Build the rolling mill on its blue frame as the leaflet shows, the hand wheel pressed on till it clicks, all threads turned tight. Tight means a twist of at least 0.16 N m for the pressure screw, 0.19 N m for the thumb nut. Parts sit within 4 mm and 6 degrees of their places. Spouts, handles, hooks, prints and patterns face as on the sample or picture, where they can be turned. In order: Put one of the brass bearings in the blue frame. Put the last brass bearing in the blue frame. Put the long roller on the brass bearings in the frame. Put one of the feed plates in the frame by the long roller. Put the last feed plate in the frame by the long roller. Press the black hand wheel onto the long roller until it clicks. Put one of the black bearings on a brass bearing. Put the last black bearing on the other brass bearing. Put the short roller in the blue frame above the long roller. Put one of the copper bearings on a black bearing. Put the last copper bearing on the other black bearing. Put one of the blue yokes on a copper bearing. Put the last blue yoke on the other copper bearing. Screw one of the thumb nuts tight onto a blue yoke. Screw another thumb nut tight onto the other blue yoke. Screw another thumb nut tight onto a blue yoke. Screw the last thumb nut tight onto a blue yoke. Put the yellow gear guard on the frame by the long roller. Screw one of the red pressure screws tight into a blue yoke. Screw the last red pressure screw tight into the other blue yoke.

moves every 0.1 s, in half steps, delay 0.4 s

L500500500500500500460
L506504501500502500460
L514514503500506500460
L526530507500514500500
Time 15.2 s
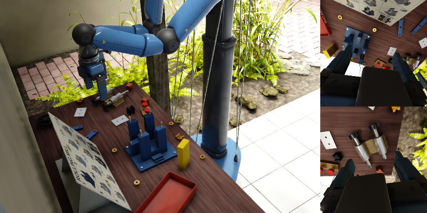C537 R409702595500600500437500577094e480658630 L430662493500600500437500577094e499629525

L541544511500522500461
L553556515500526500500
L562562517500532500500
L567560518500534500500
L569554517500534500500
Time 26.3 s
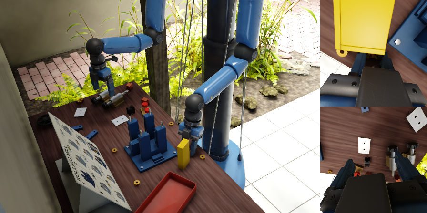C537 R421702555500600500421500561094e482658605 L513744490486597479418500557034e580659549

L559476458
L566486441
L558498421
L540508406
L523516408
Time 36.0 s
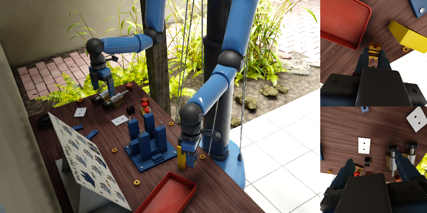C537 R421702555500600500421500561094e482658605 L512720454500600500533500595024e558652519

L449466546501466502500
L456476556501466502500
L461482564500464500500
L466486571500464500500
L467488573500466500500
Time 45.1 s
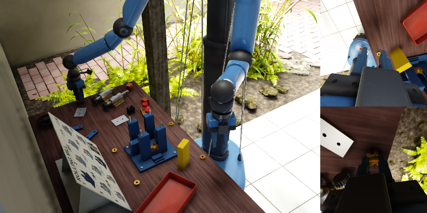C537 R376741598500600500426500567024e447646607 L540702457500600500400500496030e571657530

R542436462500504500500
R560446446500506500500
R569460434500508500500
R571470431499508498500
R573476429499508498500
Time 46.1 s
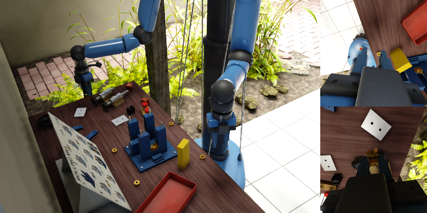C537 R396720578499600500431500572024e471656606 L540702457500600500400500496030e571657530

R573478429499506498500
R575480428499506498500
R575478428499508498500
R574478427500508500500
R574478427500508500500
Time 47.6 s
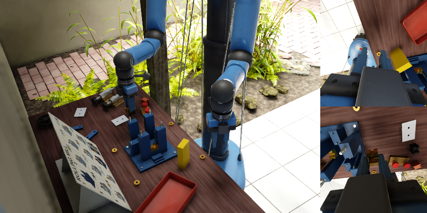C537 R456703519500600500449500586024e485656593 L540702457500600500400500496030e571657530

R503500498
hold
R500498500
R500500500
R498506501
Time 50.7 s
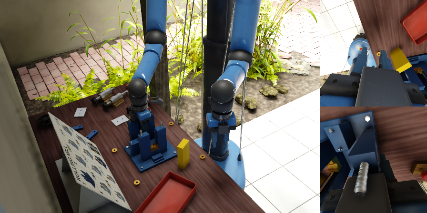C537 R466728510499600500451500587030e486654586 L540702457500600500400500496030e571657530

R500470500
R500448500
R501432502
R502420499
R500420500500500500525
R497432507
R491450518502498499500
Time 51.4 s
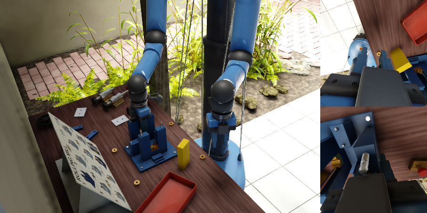C537 R466722510499600500451500587030e486654587 L540702457500600500400500496030e571657530

R479472541502494499500
R466492564500490500500
R458506581500490500500
R455516590500488500500
R453522592501488502500
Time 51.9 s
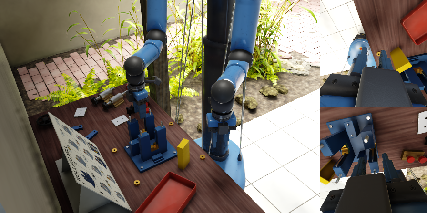C537 R465703512500600500451500587047e486655588 L540702457500600500400500496030e571657530

R455524590503488501500
R454526589502488499500
R454526589500488500500
R452524590501488502500
R452524590501488502500
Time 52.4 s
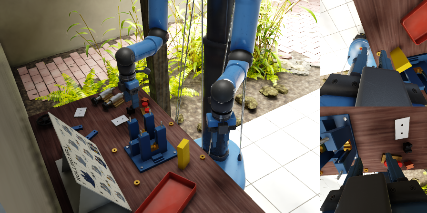C537 R454705534500600500442500582055e488658605 L540702457500600500400500496030e571657530

R453526592501488502500
R452526590501488502500
R452526590501488502500
R454526589501488502500
R458528581501488502500
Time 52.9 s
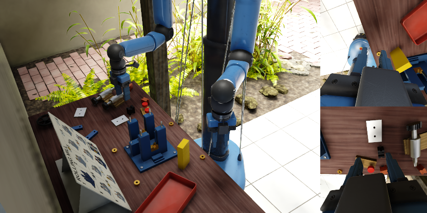C537 R441712558501600500433500574055e496658617 L540702457500600500400500496030e571657530

R463528568501490502500
R473524547503494501500
R483520526
R492512510
hold
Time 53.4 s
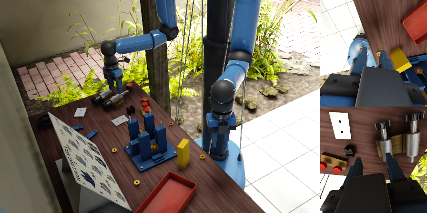C537 R429719583500600500425500566055e501658618 L540702457500600500400500496030e571657530

hold
R500512500
R497526499498498501500
R497538499
R497546499
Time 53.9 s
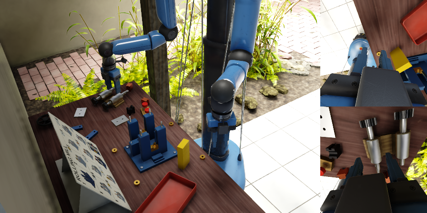C537 R425723590500600501423500564055e500658616 L540702457500600500400500496030e571657530

R498544501
R500538500
R500532500
R500526500
R500514500
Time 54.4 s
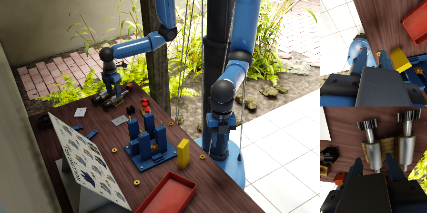C537 R425731589500600500423500563055e499658616 L540702457500600500400500496030e571657530

hold
hold
R500500500500500500460
R500500500500500500460
R500500500500500500460
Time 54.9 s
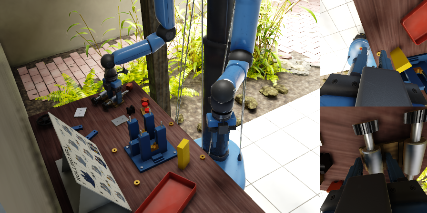C537 R425739589500600500423500563055e497658615 L540702457500600500400500496030e571657530

R501500502500500500460
R501500502500500500462
hold
hold
hold
R500486500
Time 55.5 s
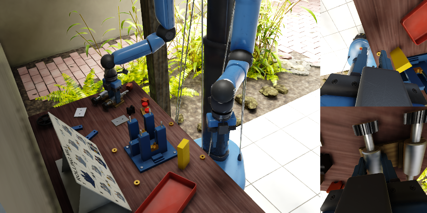C537 R425739589500600500423500563037e497658615 L540702457500600500400500496030e571657530

R502474499
R502460492498498501500
R509454484500494500500
R523446466500486500500
R538444448498478501500
R548446434498474501500
R552450427500470500500
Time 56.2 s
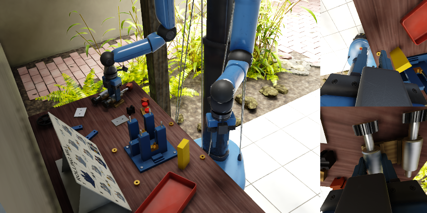C537 R425734589500600500422500562037e499658616 L540702457500600500400500496030e571657530

R553450421500468500500
R555450420500468500500
R555448420497470499500
R556448422497468499500
R555448420500468500500
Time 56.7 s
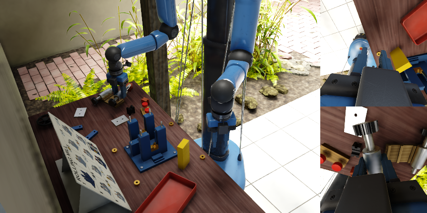C537 R437721572500600501410499543037e501658619 L540702457500600500400500496030e571657530

R555450420500468500500
R555450420499468498500
R555448420499468498500
R553450417497468499500
R550456413497468499500
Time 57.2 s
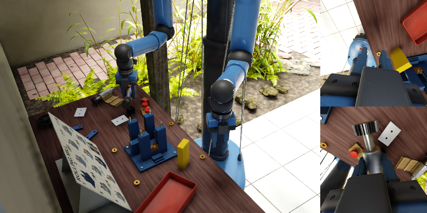C537 R452709551499600501401499514037e496658618 L540702457500600500400500496030e571657530

R544466408500468500500
R537474401500466500500
R528486397499466498500
R519498398497468499500
R512510410498472501500
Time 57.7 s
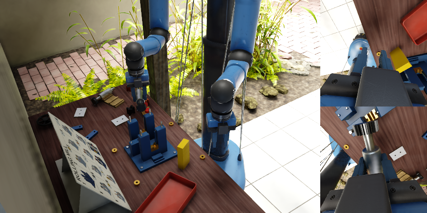C537 R466698528500600500401500484037e490658604 L540702457500600500400500496030e571657530

R509520427498476501500
R505522453497486499500
R501518480497494499500
R499508496
hold
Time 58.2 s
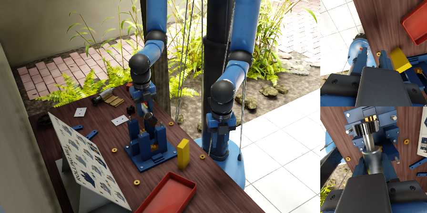C537 R472699502500600501410500456037e487652581 L540703457500600500400500496030e571657530

R500494500500500500500
hold
hold
R499500498
R499508498497500499500
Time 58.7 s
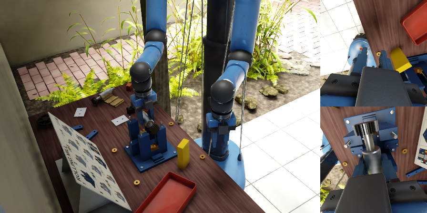C537 R472703498500600500413500451037e486650576 L540702457500600500400500496030e571657530

R500514500
R501520502
R501530502
R500542500
R500552500
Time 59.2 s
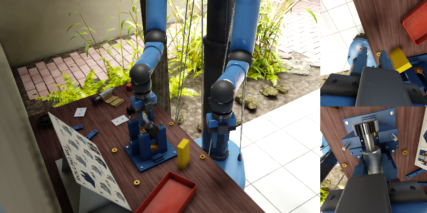C537 R472705497500600499413500451037e486650576 L540702457500600500400500496030e571657530

R500554500
R501552502
R501544502
R501532502
R501518502
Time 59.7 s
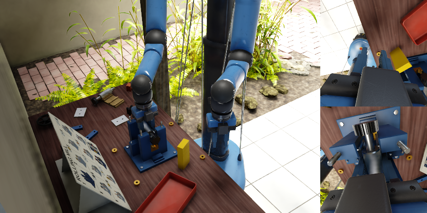C537 R472718497500600499413500451037e486650576 L540702457500600500400500496030e571657530

R501504502
hold
hold
hold
hold
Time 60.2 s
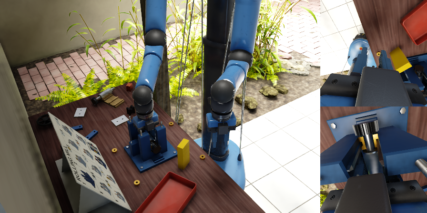C537 R472729497500600499413500451037e485649574 L540702457500600500400500496030e571657530

R500500500500500500511
hold
hold
hold
hold
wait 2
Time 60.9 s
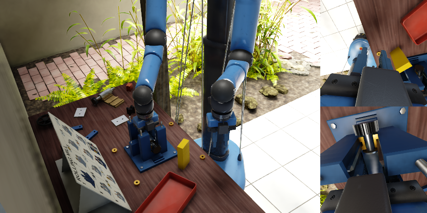C537 R472729497500600499413499451039e485649573 L540702457500600500400500496030e571657530

hold
R501488502
R501470502500500500520
R500448500
R501428504500502500500
R504416521500508500500
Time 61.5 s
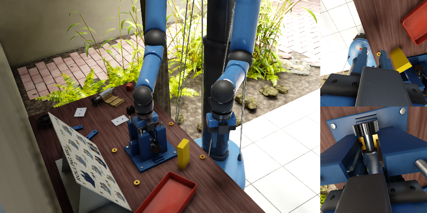C537 R472729497500600499413500451048e485649573 L540702457500600500400500496030e571657530

R511412541500516500500
R516422564502524499500
R518436577502530499500
R513456580502534499500
R502474575502536499500
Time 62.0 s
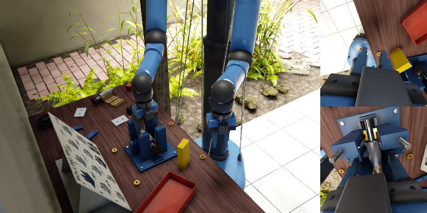C537 R472713499500600499411499454068e486651578 L540702457500600500400500496030e571657530

R488492565502536499500
R476506557503536501500
R466518547503536501500
R459526539500536500500
R453534534500536500500
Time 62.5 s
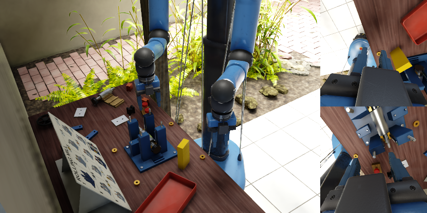C537 R475698518500600499402500480068e489657595 L540702457500600500400500496030e571657530

R448538530500536500500
R444542528500536500500
R444542528501536502500
R444542528501536502500
R444542528500536500500
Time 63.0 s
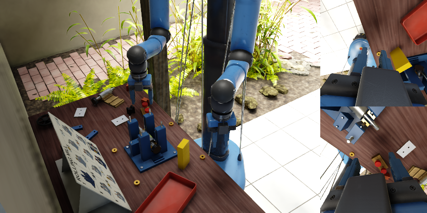C537 R466703531500600499401500514068e490658606 L540702457500600500400500496030e571657530

R444542528500536500500
R444542528501536502500
R442544529501536502500
R444544528500536500500
R447544526498536501500
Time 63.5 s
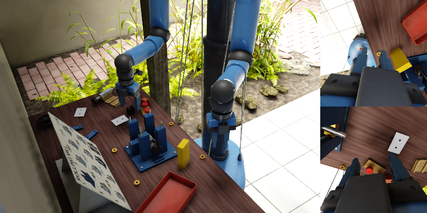C537 R450715538500600500412501548068e490658608 L540702457500600500400500496030e571657530

R451544523499532503500
R465538516501522502500
R481526508500512500500
R493512504
hold
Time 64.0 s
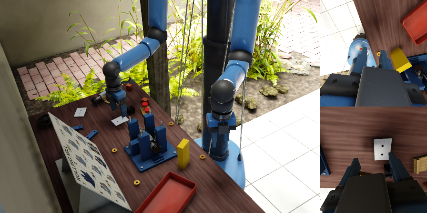C537 R435728546500600499434501575068e486658606 L540702457500600500400500496030e571657530

R501500502
hold
hold
R500510500
R498522501
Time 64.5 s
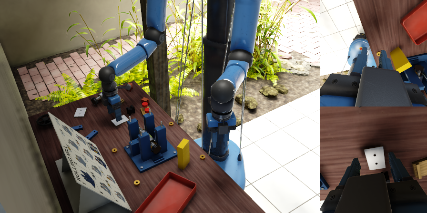C537 R430734549500600500443500582068e484658605 L540702457500600500400500496030e571657530

R498534501
R499540503501502502500
R501534502
R500524500500500500500
R500514500
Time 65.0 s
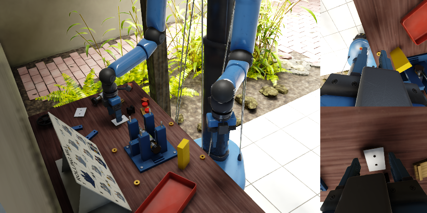C537 R430737549500600500442500582068e484658604 L540702457500600500400500496030e571657530

hold
hold
R500498500500500500460
R500498500500500500460
R500500500500500500460
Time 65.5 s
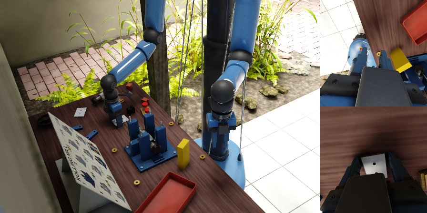C537 R430745549500600500443500582068e482657602 L540702457500600500400500496030e571657530

R500500500500500500460
R500500500500500500460
R500500500500500500490
R500500500500500500490
R500500500500500500490
hold
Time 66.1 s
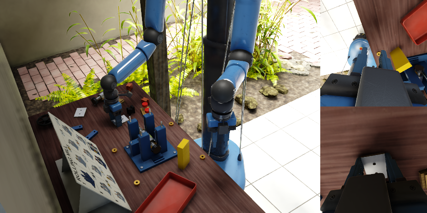C537 R430745549500600500443500582051e482657602 L540702457500600500400500496030e571657530

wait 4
R500488500
R501474497
R506458484
R515444468500502500500
R520432451
R525426440500502500500
R528424433500504500500
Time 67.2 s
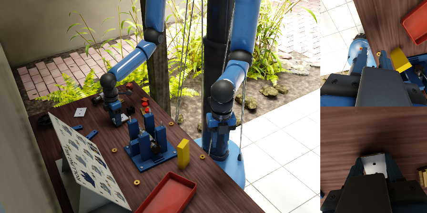C537 R430741548500600500443500582051e482657603 L540702457500600500400500496030e571657530

R528424431
R527424429499504498500
R527424432
R528424433501504497500
R528424431
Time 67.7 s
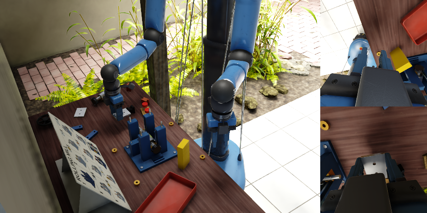C537 R436722533499600500445499584051e482657599 L540702457500600500400500496030e571657530

R530428427500502500500
R531436424500504500500
R533454420500504500500
R533474420500504500500
R528508431
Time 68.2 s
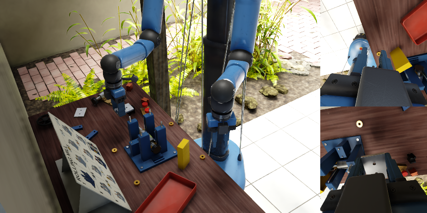C537 R443701514500600500448500585051e479653586 L540702457500600500400500496030e571657530

R523540444497502499500
R516566463497502499500
R509580477
R503584491
R501578497
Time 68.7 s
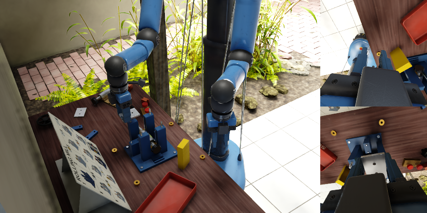C537 R452695493500600501451499587051e477645569 L540702457500600500400500496030e571657530

R500560500
R498538501
R498516501
hold
hold
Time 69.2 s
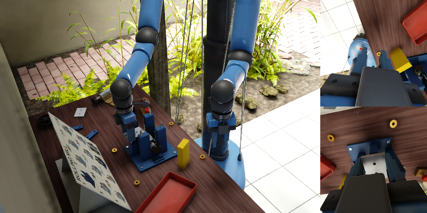C537 R454716488500600500451500587051e477642563 L540702457500600500400500496030e571657530

R501508502502502499500
R502518503
R501522502502502499500
R501520502
R501512502
